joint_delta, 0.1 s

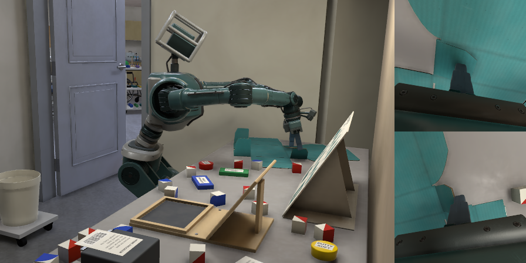R joints 100 28 -103 80 -94 73 -124, 591 -139 829, 29 -2 -96, -4 -100 1, 0. L joints 94 16 -105 57 101 -81 41, 592 121 783, 0 1 -100, 2 -100 -1, 0. Torso joints 244. Base. Camera 315 -1852 1218, -9 98 -19, 99 10 3

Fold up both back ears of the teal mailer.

R493450513439540529465501 L495498499496500503499500 B500500500
